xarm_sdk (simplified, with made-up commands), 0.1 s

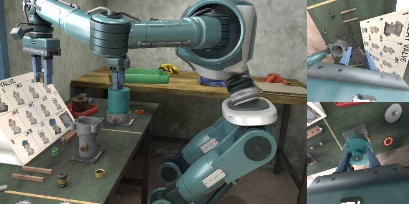R 406 -98 793, 0 0 -100, -14 -99 0, 50. L 527 287 882, 0 0 -100, 90 -44 0, 37. Base. Camera 77 1071 1057, 14 -95 -26, -99 -16 5
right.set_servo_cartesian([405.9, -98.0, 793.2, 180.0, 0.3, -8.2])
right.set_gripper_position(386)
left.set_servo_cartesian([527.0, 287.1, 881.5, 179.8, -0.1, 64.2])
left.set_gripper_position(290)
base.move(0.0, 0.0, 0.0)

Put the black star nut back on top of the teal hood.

right.set_servo_cartesian([405.8, -97.9, 792.3, 179.9, 0.4, -8.2])
right.set_gripper_position(387)
left.set_servo_cartesian([526.8, 286.5, 881.6, 179.8, -0.1, 64.2])
left.set_gripper_position(251)
base.move(-0.1, 0.1, 0.0)
